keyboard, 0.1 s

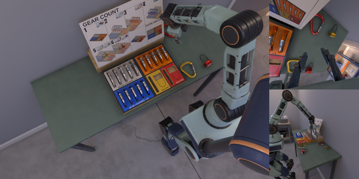R 257 1021 659, 36 91 20, 33 -32 89, 60. Base. Camera 1143, 0 95 32, 100 0 0

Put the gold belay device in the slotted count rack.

> d10 f4 w25 k1 e6 j4
